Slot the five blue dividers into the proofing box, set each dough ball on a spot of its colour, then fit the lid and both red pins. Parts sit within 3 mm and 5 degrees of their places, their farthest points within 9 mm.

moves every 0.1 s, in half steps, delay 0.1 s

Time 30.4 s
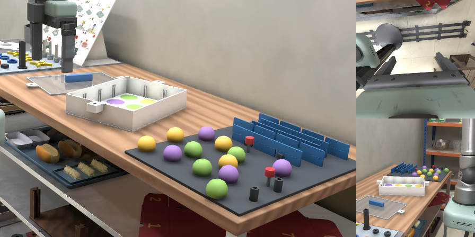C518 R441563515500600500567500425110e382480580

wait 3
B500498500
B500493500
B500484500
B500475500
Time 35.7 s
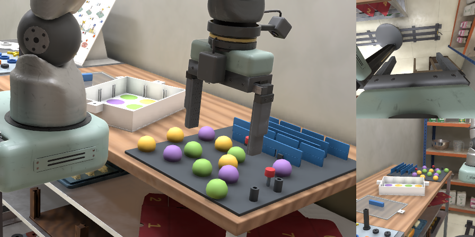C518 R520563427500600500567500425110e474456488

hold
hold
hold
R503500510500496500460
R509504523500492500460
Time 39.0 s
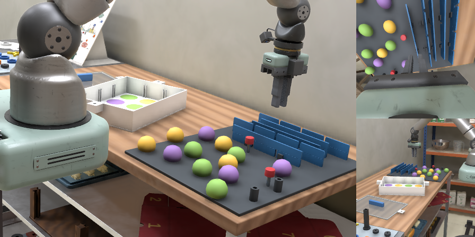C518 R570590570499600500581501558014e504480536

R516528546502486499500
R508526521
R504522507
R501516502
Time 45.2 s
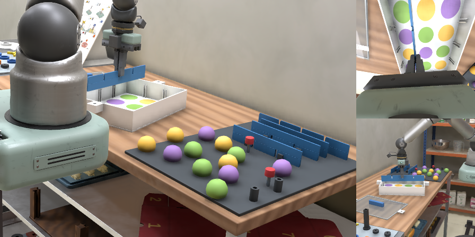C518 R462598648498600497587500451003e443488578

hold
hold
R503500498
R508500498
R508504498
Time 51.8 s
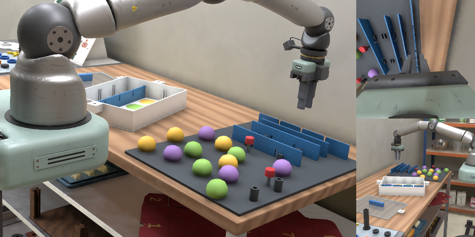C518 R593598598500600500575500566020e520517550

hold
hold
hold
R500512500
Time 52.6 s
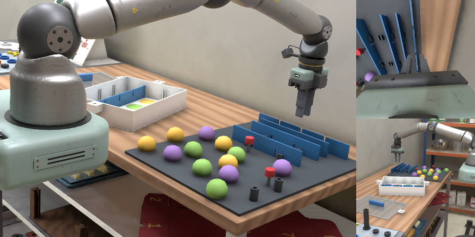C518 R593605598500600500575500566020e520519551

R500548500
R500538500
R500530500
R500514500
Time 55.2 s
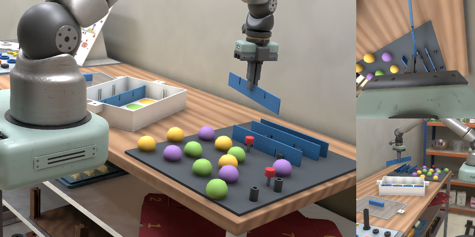C518 R555591611501600499595500531003e497490558

R398500535498532501500
R398500535498532501500
R398500535497532499500
R398500535497532499500
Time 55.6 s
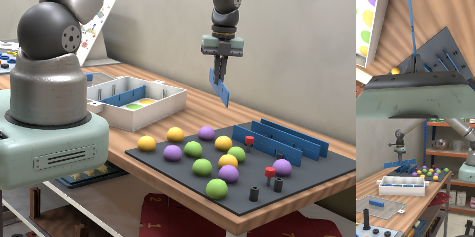C518 R532591619500600498600500507003e484484562

R399500537498532501500
R400500536498532501500e435492520
R399500537500532500500
R396502536500532500500
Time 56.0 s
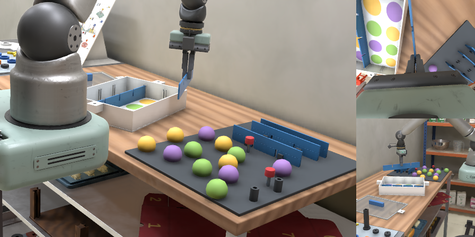C518 R510591627500600497598500482003e470481567

R399504534498530501500
R402508535499530503500
R414512531500528500500
R430516523500522500500
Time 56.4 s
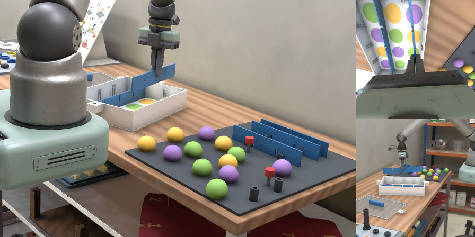C518 R488592635499600496591500460003e458481570

R455520515501514502500
R481522507
R495520503500502500500
R498516501
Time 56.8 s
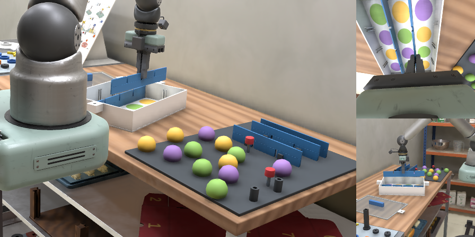C518 R480597637498600497587500452003e452483573

R500508500
R500504500
hold
hold
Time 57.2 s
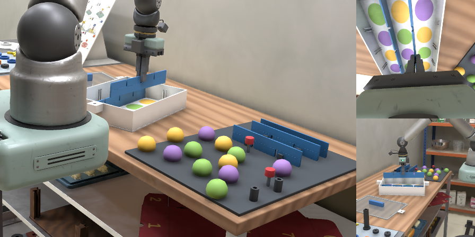C518 R480598638498600497587500451003e452484574

hold
R501504502
R502508503
R501512502
R500514500
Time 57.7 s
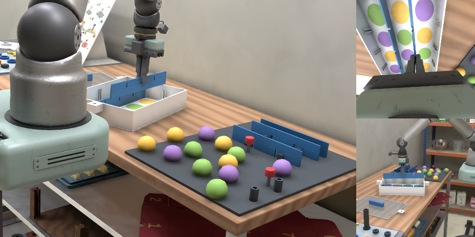C518 R480600638498600497587500451003e452485575

R501516502
R502516503
R502514503502500499500
R500514500503500498500
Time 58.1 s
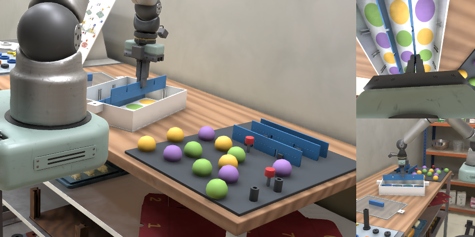C518 R480603639498600497587500451003e453487576

R499516498503500498500
R499516498503500498500
R499520498
R499524498502500499500
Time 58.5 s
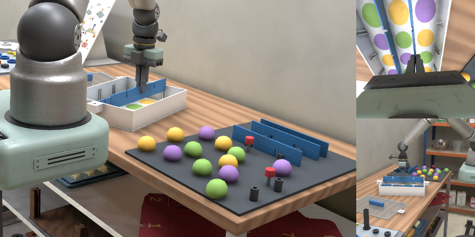C518 R480607638500600499587500451003e453488577

R500528500
R500530500
R500528500
R500524500
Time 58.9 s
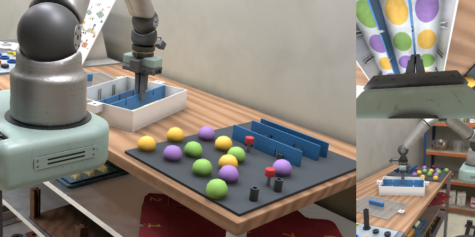C518 R480613638500600500587500451003e453491579

R500518500
R502514499
hold
R500504500
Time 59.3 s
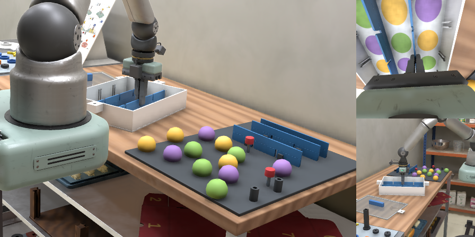C518 R480616638500600500587500451003e454493580

hold
hold
R500504500500500500513
hold
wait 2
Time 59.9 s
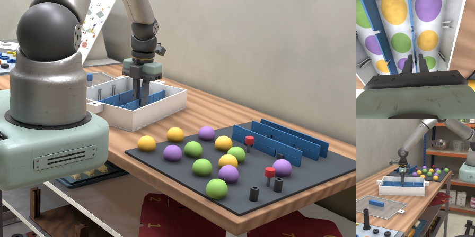C518 R480617638500600500587500451016e454494581

hold
hold
R500488500
R500472500
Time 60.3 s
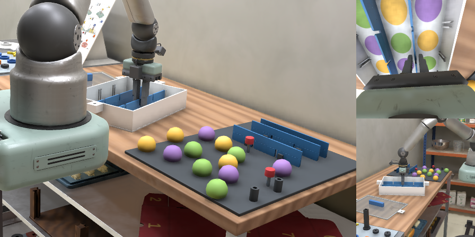C518 R480617638500600500587500451016e454493581

R502448499e487470482
R504428495500498500500
R515412486500492500500
R531410474500486500500
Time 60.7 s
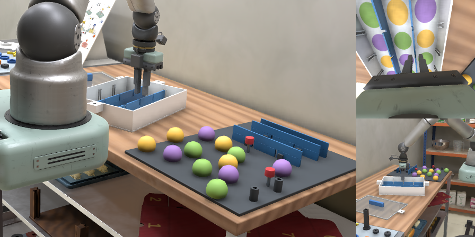C518 R480606638500600500588500452016e452487577

R553424459500480500500
R569444447498472501504
R578462439498468501500
R581476437500466500500
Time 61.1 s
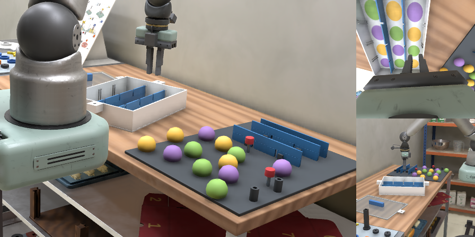C518 R491590630500600500594500466021e457476566

R585488435500464500500
R586496433499464498500
R586498433500464500500
R584498434500464500500e544496472
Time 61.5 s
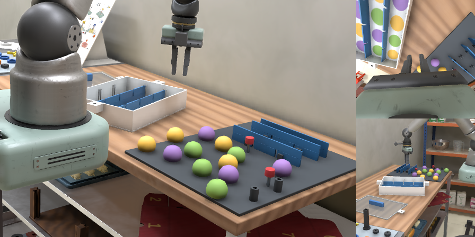C518 R510586615500600500600500492020e468472557

R587500434500466500500
R585500435500464500500
R586500433499464498500
R584500434499464498500
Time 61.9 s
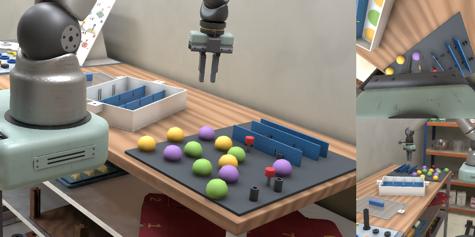C518 R528586601500600500598500519020e479471550

R585500435500464500500
R587502434500464500500
R586506433500466500500
R580508436500466500500
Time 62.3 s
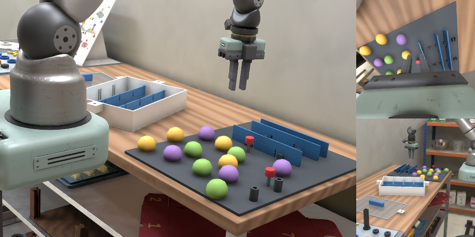C518 R547586586500600500589500545020e490472543

R571512444500470500500
R557516454500476500500
R536518474499484498500
R518522487499492498500
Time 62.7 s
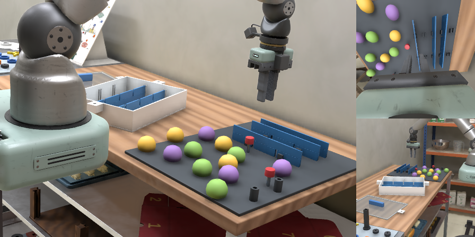C518 R563589574500600500577500564020e500477536

R505520497
R502516499
R500510500
hold
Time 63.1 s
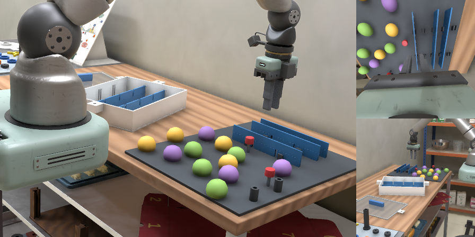C518 R565593572500600500574500567020e503479536

hold
hold
R500510500
R500524500
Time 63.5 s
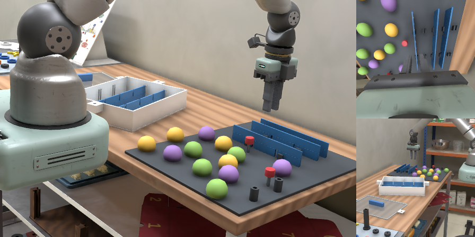C518 R565594572500600500575500567020e503479536

R500544500e514522515
R500558500e519530517
R500560500e521530515
R502554499
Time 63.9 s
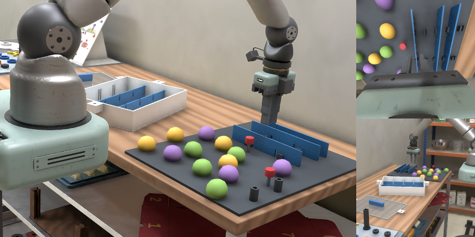C518 R565604572500600500575500567020e506484539

R500548500
R500544500
R500534500
R500526500
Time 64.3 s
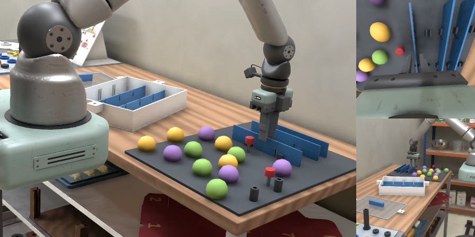C518 R565614572500600500575500567020e510490541

R500514500
hold
hold
R500500500500500500480
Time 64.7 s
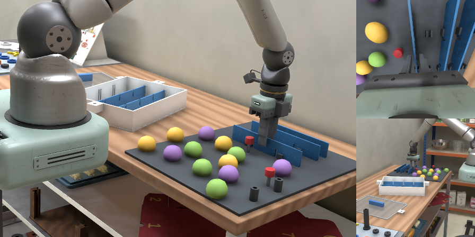C518 R565617572500600500575500567020e511492542

hold
hold
hold
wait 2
R500488500
